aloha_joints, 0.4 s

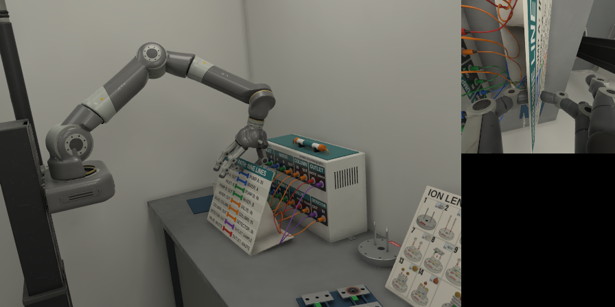R joints -15 51 -37 80 -116 -93 0, 631 -36 236, -25 19 -95, -97 -1 25, 11, tips 0 -21 158, 30 98 174, 0 14 159, -30 98 174. Torso joints 961. Base. Camera 29 -1414 689, 36 90 -25, 91 -40 -11
[-0.264, 0.888, -0.647, 1.395, -2.033, -1.631, -0.006, 0.07, 0.000, -0.021, 0.158, 0.030, 0.098, 0.174, 0.000, 0.014, 0.159, -0.030, 0.098, 0.174, 0.961, 0.000, 0.000, 0.000]

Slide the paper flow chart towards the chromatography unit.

[-0.237, 0.936, -0.627, 1.312, -2.020, -1.678, 0.044, 0.07, 0.000, -0.020, 0.158, 0.030, 0.099, 0.174, 0.000, 0.014, 0.159, -0.030, 0.098, 0.174, 0.961, 0.000, 0.000, 0.000]
